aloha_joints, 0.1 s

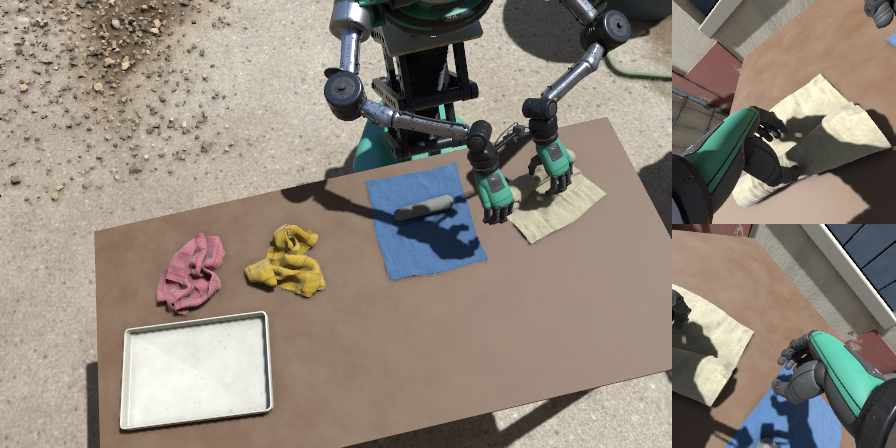R joints 85 25 -79 85 51 -68 48, 616 -16 905, -1 0 -100, 97 25 -1, 24, tips 15 27 124, 21 66 125, 4 66 125, -13 67 122, -27 69 109. L joints 60 41 -63 107 28 -89 75, 543 154 838, -2 0 -100, -94 -34 2, 55, tips 15 -11 124, 21 -81 125, 4 -81 125, -12 -82 121, -28 -84 109. Torso joints 227. Base. Camera 1146 -445 2154, -42 3 -91, 21 97 -7
[1.039, 0.723, -1.100, 1.875, 0.485, -1.549, 1.314, 0.57, 0.015, -0.011, 0.124, 0.021, -0.081, 0.125, 0.004, -0.081, 0.125, -0.012, -0.082, 0.121, -0.028, -0.084, 0.109, 1.481, 0.438, -1.381, 1.480, 0.887, -1.186, 0.839, 0.25, 0.015, 0.027, 0.124, 0.021, 0.066, 0.125, 0.004, 0.066, 0.125, -0.013, 0.067, 0.122, -0.027, 0.069, 0.109, 0.227, 0.000, 0.000, 0.000]

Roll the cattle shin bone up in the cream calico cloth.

[1.006, 0.743, -1.154, 1.947, 0.298, -1.532, 1.398, 0.56, 0.015, -0.013, 0.124, 0.021, -0.082, 0.126, 0.004, -0.081, 0.125, -0.012, -0.082, 0.121, -0.027, -0.084, 0.109, 1.481, 0.438, -1.382, 1.480, 0.887, -1.186, 0.839, 0.25, 0.015, 0.027, 0.124, 0.021, 0.067, 0.125, 0.004, 0.067, 0.126, -0.013, 0.067, 0.122, -0.028, 0.069, 0.110, 0.227, 0.000, 0.000, 0.000]
